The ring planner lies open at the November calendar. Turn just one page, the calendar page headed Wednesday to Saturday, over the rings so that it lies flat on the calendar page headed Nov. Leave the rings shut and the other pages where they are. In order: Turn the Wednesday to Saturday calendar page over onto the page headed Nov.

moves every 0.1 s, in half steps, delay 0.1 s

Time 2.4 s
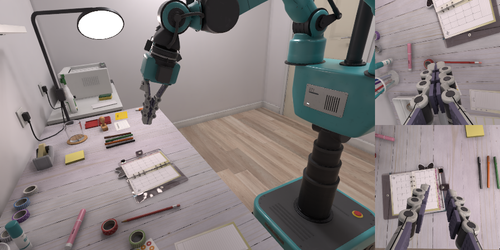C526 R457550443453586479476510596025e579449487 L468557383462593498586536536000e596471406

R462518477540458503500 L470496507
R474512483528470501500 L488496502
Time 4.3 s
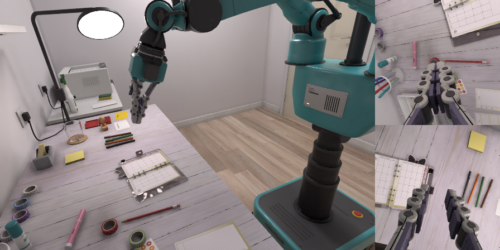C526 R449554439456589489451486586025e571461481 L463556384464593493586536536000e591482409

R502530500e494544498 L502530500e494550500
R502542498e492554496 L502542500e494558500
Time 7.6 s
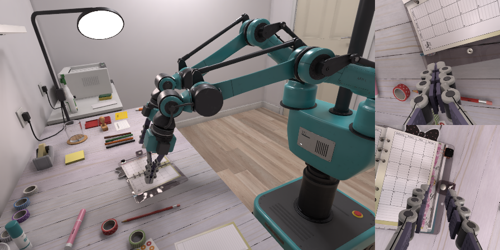C526 R449607438456589489451486586025e571514481 L463609384464593493586536536000e591535409

R439520463508500504500 L498548494
R435522461508500504500 L498552492
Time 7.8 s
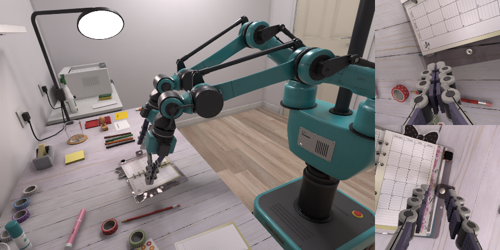C526 R446608437455589490451485586025e569518479 L463611384463593493586536536000e590536408

R437522463506500506500 L502542496
R441524467504500506500 L504530498
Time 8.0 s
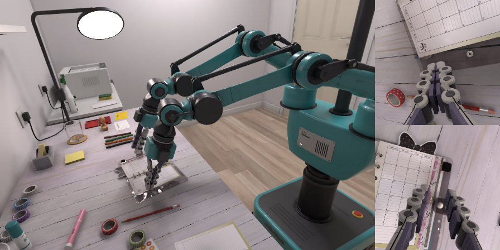C526 R440610433455589493452482586025e565526477 L462616384463593493586536536000e590539408

R457528473 L502518500
R474530483 L502510500
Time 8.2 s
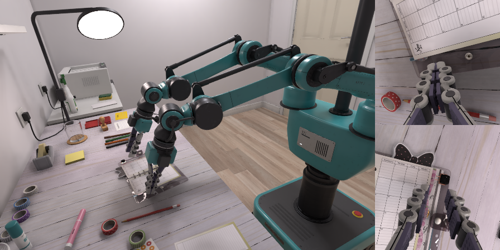C526 R435612431454589494452480585025e562535475 L462620383463593493586536536000e589540408

R490526490 L502504500
R498520494
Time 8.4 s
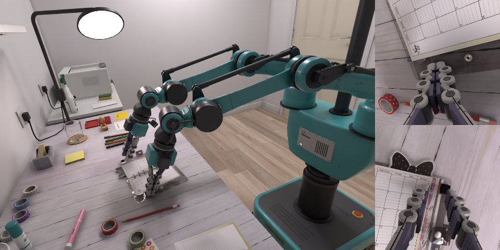C526 R432615429453588495452480585025e560543473 L462621383463593493586536536000e589541408

R504514494
R508510490
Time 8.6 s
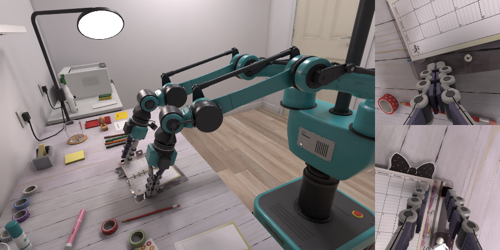C526 R431617428453588494452480585025e559546473 L462621383463593493586537536000e589541408

R510506486
R512504482
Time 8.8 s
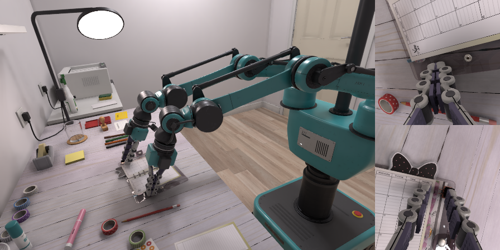C526 R432618427453588494452480585025e560546473 L462621383463593493586537536000e589541408

R514502480498500498500
R514500480496500496500
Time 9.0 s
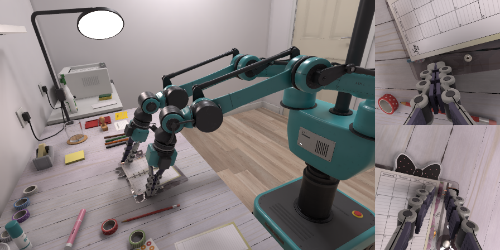C526 R432619426453588494452480585024e560546472 L462621383463593493586537536000e589541408

hold
R508496492496500498500
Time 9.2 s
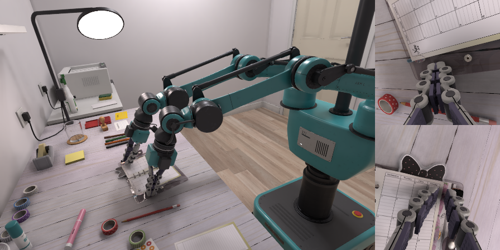C526 R433619424453588494452481586023e560546471 L462621383463593493586536536000e589541408

R504496498
hold
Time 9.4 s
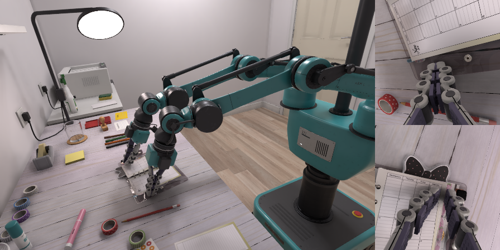C526 R434619423454589493452482586023e560546471 L462621383463593493586536536000e589541408

hold
hold
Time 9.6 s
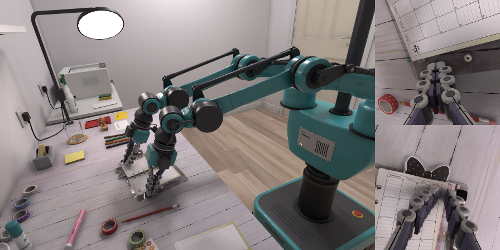C526 R434619423454588492452483586023e560546472 L462621383463593493586536536000e589541408

hold
hold
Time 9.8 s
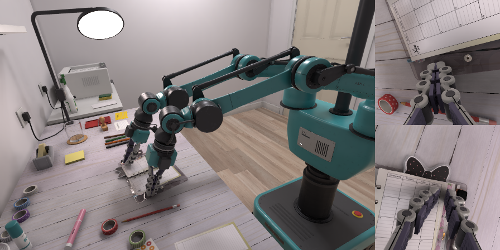C526 R434619423454588492452483586023e560546472 L462621383463593493586536536000e589541408

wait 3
R506498494
R508498490
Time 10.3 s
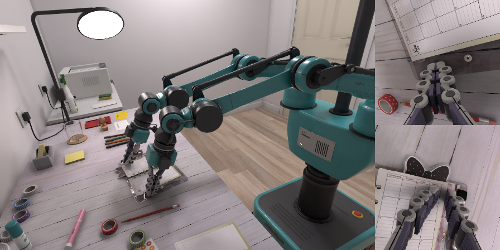C526 R434619423454589492452483586023e560546472 L462621383463593493586536536000e589541408

R508496490
R506496494
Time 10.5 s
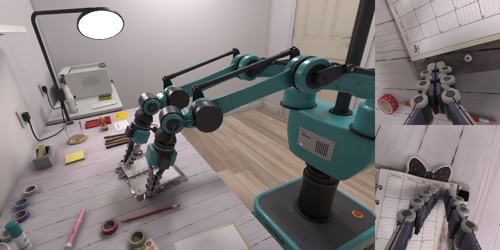C526 R434619422454588492452483586023e560546471 L462621383463593493586536536000e589541408

hold
hold
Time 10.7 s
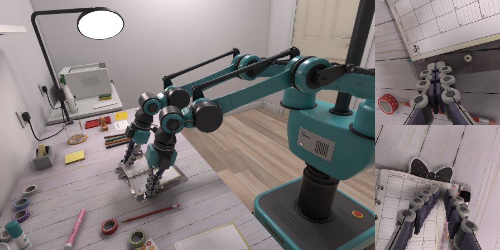C526 R434619422454588492452483586023e560545471 L462621383463593493586536536000e589541408

hold
R502496504492500496500
R500494506482500490500
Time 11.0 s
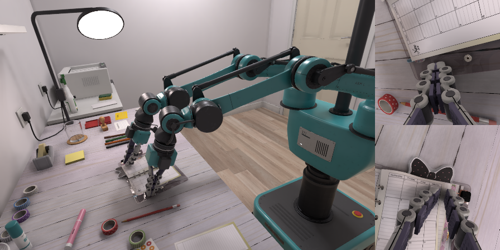C526 R435619422454588492452483586023e560545471 L462621383463593493586536536000e589541408

R498492508468500487500
R500490508460500487500 L502498500
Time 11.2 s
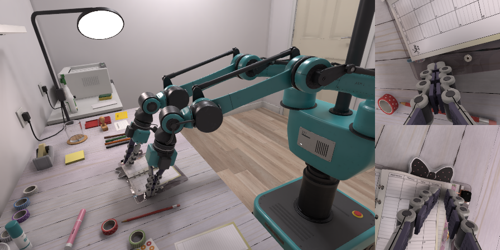C526 R434619422456589489452487587023e560545472 L462621383463593493586536536000e589541408

R500488508454500487500 L502492500
R502488506452500485497 L504482498
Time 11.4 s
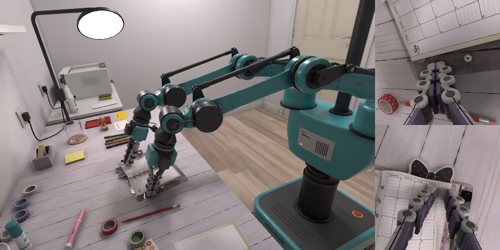C526 R434618423460589479451499587024e559545475 L462621383463593493586536536000e589541408

R502488506450500485500 L512460484
R502488506452502485496 L521438466500500500517
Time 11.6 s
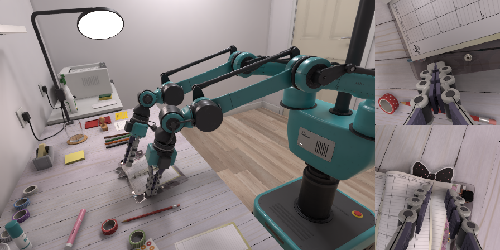C526 R434618423463587467452513587025e558544479 L462620383464593493586536536000e589541408

R502486506452502485500 L535420441
R502484506454504487496 L545414425500500500540
